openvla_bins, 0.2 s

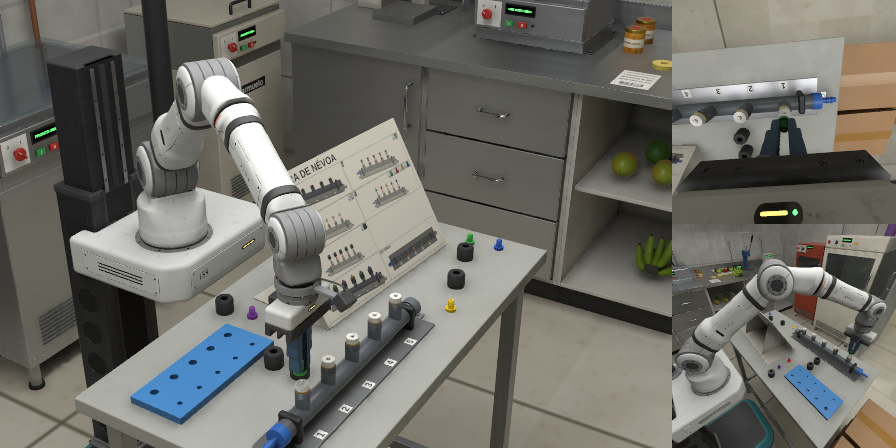R -56 212 1450, 0 89 47, -53 40 -75, 11. Camera 987, -1 -89 -46

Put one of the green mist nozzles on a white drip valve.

130 133 128 128 128 128 17
